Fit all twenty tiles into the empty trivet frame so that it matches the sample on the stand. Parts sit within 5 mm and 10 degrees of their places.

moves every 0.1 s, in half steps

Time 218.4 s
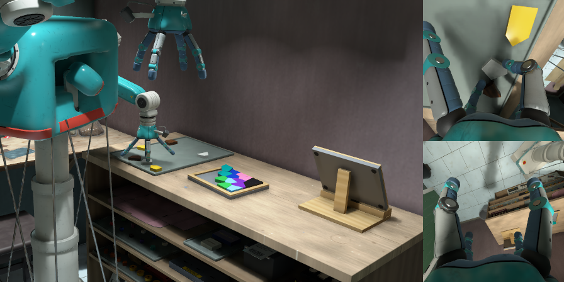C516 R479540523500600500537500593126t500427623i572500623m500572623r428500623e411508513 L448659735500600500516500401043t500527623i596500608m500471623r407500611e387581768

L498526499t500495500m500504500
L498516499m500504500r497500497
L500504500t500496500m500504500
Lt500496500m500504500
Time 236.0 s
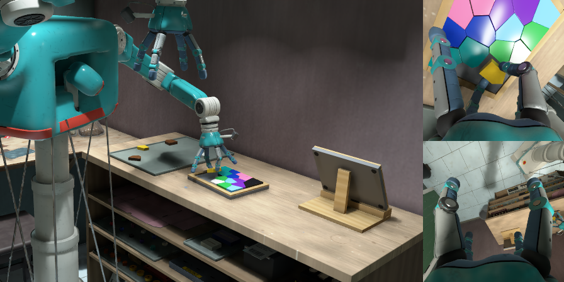C516 R479540523500600500537500593126t500427623i572500623m500572623r428500623e411508513 L510654699515597482547477415029t500521623i588500615m500479623r417500619e454584761

L503504504504496496500
L502506501
L500506500
L497514501
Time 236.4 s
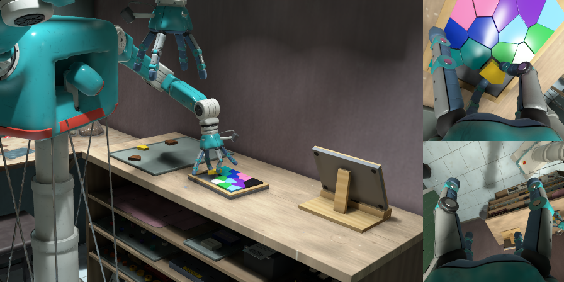C516 R479541523500600500537500593126t500427623i572500623m500572623r428500623e411508513 L511656700517597484548478415029t500521623i588500615m500479623r417500619e454585760

L497520501
L502514501
L506502501
hold
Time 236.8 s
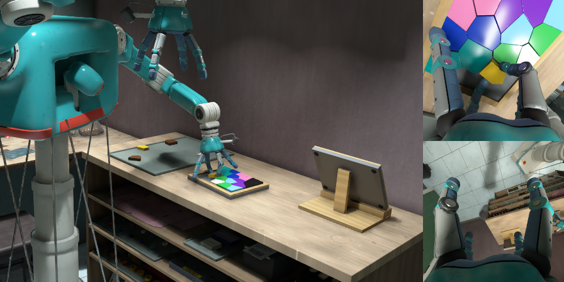C516 R479540523500600500537500593126t500427623i572500623m500572623r428500623e411508513 L511658700517597484548478415029t500521623i588500615m500479623r417500619e454587759

hold
hold
L500496500t500497499m500504499
Lt500499500m500501500
